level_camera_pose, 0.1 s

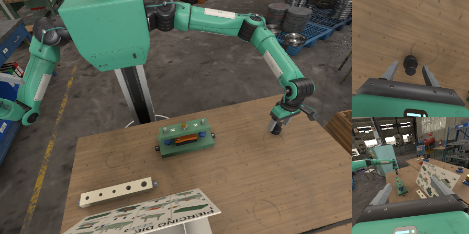R -492 278 367, 97 16 -17, -17 -2 -98, 110. L 409 653 506, -1 100 0, -94 0 -34, 68. Base. Camera 697, -6 74 67, 100 8 0
R377570342597516483483498402110 L602663377499600500406500466068 B500500500

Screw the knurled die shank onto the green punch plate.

L602668377500600500406500466068
